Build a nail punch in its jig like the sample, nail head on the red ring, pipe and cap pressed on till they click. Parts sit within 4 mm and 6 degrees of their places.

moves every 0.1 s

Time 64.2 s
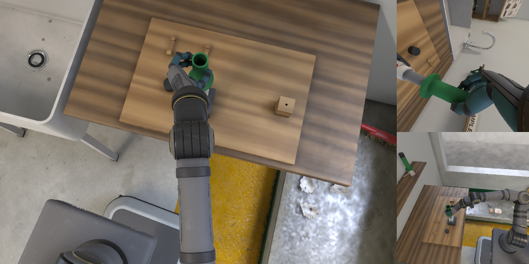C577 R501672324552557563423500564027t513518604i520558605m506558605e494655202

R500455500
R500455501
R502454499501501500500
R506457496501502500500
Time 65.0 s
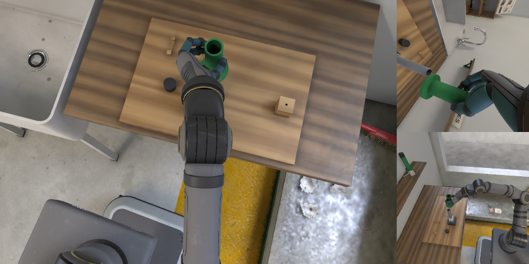C577 R508653318554557562425499566027t513518604i520558605m506558605e493653202

R539548478500502500500
R536552479e510535478
R532556482t502514497
R526559486
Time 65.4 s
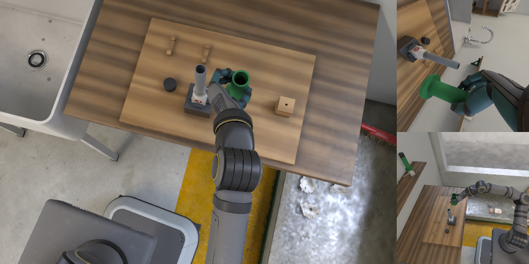C577 R521670311555556562426499567026t513518604i520558605m506558605e497665194

R519563491499501500500
R513564495
R507566499499502500500
R503565501
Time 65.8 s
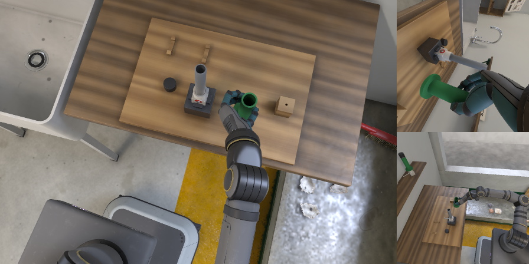C577 R527692308556557561427499568027t513518604i520558605m506557605e498675190

R500561503e503521497
R500554502500501500500e503521499
R499543502
R500532501
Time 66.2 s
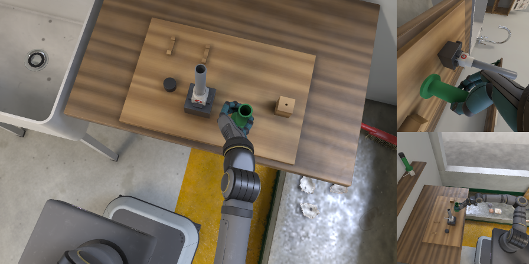C577 R527711309556557560428499569027t513518604i520558605m506557605e499682189

R499521501
R500515501t501511498i499494499m499496499
R500509501t500504500i500498500m500498500
Rt500499500i500501500m500501500
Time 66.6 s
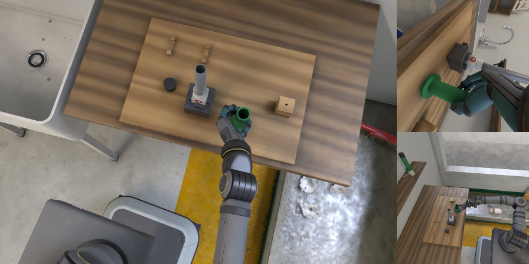C577 R527718309557557560428499569027t513518604i520558606m505558605e499684189

R500501500t500499500i500501500
Rt500498500i500502500m500502500
Rt500498500i500502500m500503500
Rt500495500i500507500m500507500
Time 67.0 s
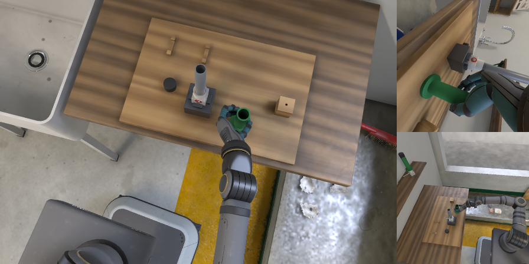C577 R527718309557557560428499569032t513516605i520560606m505560605e499684189

Rt500493500i500509500m500509500
hold
hold
Rt500499500m500502500
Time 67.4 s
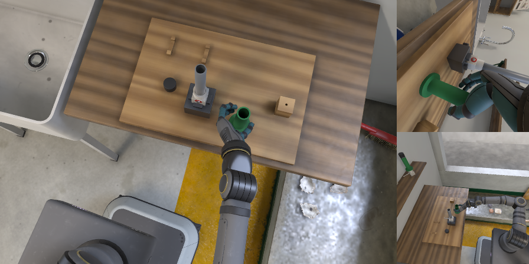C577 R527718309557557560428499569047t513509605i521569606m505569605e499684189

hold
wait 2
R494495495
R488488488500499499500t500503500i499497500m500497500
R478481480503497498500i499498500m500499500
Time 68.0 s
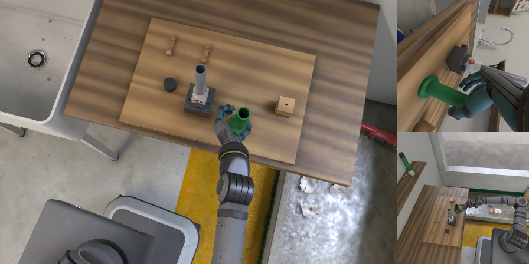C577 R524716307557556560427500569045t513510605i520568606m505568605e498682187

R471478476506493496500t500508499i499496499m500497499
R467477479509489494500t500501500i500499500m500499500
R467477486511487492500t500505500i500497500m500497500
R470477501512485491500t500499500i501500500m500499500
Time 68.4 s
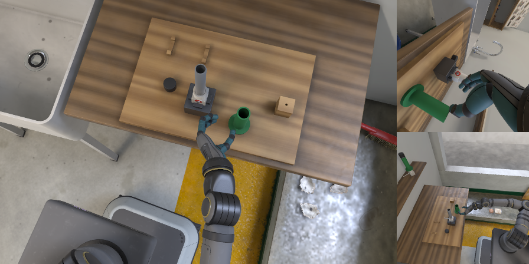C577 R513708300553546572420499559038t513515605i520565605m505566605e492688177

R473476513513485491500m500499500
R475475522514484492500
R474475524514484492500
R472479520513485493500e507525517
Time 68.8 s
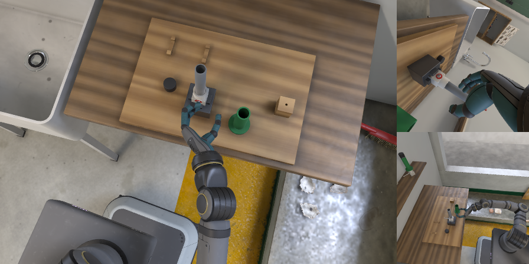C577 R504699307542528587410500543039t513514604i520565605m505566605e494699181

R471483516512487494500e505513512
R479491515509491496500e506501511
R490497516
R498501513502498499500
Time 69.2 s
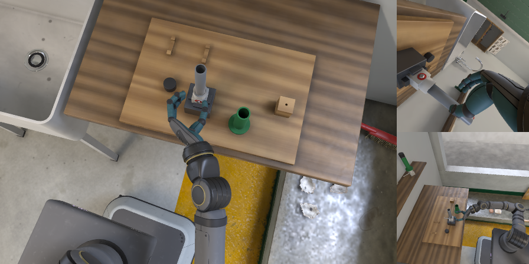C577 R497695313534518593406500534039t513514604i520566605m505566605e496702185

hold
hold
hold
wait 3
R503501508
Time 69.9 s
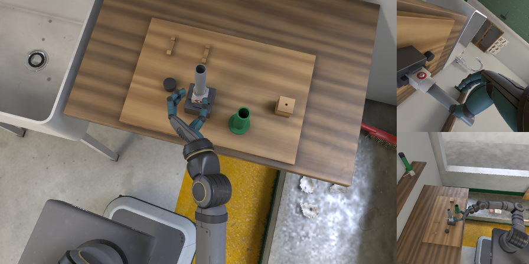C577 R497695314533517593406500534039t513514604i520566605m505566605e497702187

R506502515500500501500t500502500i500497500m500498500
R508503520t500505500i500495500m500495500
R507503520
R506503518t500504500i500495500m500496500
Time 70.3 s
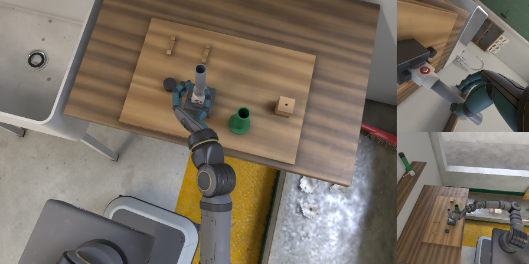C577 R500696320533517593406499533031t513517604i520561605m505561605e499702192

R505502516t500504500i500495500m500496500
R504502511i500495500m500496500
Rt499504500i500495500m500496500
Rt499504500i500495500m500496500
